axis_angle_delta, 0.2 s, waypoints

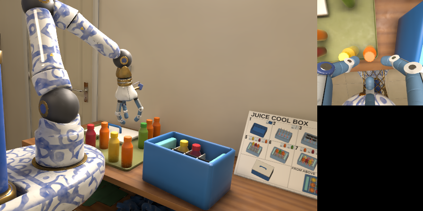R 399 6 223, 20 -1 -98, -55 -83 -11, 46, tips 0 -31 147, 27 16 147, -27 15 147. Base. Camera -398 -619 493, 84 51 -20, 53 -85 6

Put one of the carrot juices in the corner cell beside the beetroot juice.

position: 0.0 0.2 -2.1; rotation: -0.99 0.15 -0.05 0.5; gripper: 4.7; thumb: 0.0 0.1 0.0; index: 0.0 0.0 0.0; middle: 0.0 0.0 0.0
base: 0.0 0.0 0.0
